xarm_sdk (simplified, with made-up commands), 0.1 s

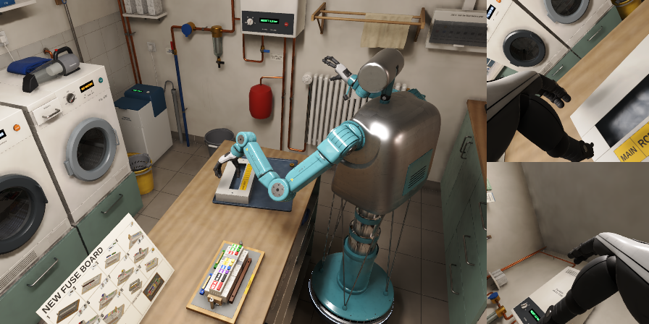R 529 -257 1294, 97 -12 -22, 25 32 91, 96, tips 15 -12 123, 21 106 124, 4 106 125. L 484 457 984, -13 3 -99, -79 -61 9, 74, tips 15 -3 124, 21 -91 126, 4 -91 125. Base. Camera -614 1225 2014, 64 -50 -58, -63 -77 -3
right.set_servo_cartesian([528.5, -256.9, 1294.4, 103.7, 19.7, 87.9])
right.set_gripper_position(850)
right.move_thumb(15.1, -12.1, 123.1)
right.move_index(21.2, 105.7, 124.2)
right.move_middle(4.1, 106.4, 125.3)
left.set_servo_cartesian([484.2, 456.6, 984.3, 175.0, 5.8, -53.1])
left.set_gripper_position(651)
left.move_thumb(15.4, -2.6, 124.0)
left.move_index(21.0, -91.1, 125.5)
left.move_middle(4.1, -91.1, 125.3)
base.move(0.0, 0.0, 0.0)

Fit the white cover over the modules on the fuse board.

right.set_servo_cartesian([528.6, -257.0, 1294.4, 103.6, 19.7, 88.0])
right.move_thumb(15.0, -12.0, 123.1)
right.move_index(21.2, 105.6, 124.3)
right.move_middle(4.0, 106.3, 125.3)
left.set_servo_cartesian([534.4, 424.0, 979.3, 174.6, 2.5, -51.6])
left.set_gripper_position(649)
left.move_thumb(15.5, -2.4, 124.0)
left.move_index(21.0, -90.4, 124.8)
left.move_middle(4.1, -91.5, 125.1)
